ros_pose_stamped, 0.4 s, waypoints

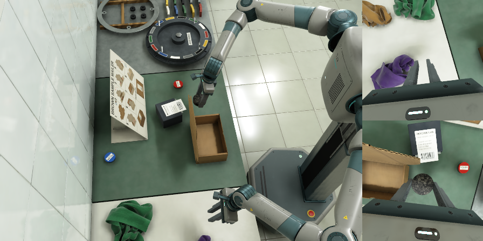R 645 -184 945, 20 3 -98, 14 -99 0, 70. L 602 436 966, 41 1 -91, 3 -100 0, 26. Base. Camera 716 864 2399, 1 -53 -85, -100 -2 0
right_pose: {position: {x: 0.6453, y: -0.1839, z: 0.9447}, orientation: {x: -0.992, y: -0.070, z: -0.102, w: 0.006}}
right_gripper: {position: 0.0702}
left_pose: {position: {x: 0.6020, y: 0.4363, z: 0.9661}, orientation: {x: -0.978, y: -0.016, z: -0.209, w: 0.002}}
left_gripper: {position: 0.0264}
base: {forward: 0.0000, left: 0.0000, turn_left: 0.000}

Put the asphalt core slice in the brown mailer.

right_pose: {position: {x: 0.6117, y: -0.0442, z: 0.9382}, orientation: {x: -0.992, y: -0.070, z: -0.103, w: 0.008}}
right_gripper: {position: 0.0602}
left_pose: {position: {x: 0.6021, y: 0.4368, z: 0.9657}, orientation: {x: -0.978, y: -0.016, z: -0.209, w: 0.002}}
base: {forward: 0.0001, left: 0.0000, turn_left: 0.000}
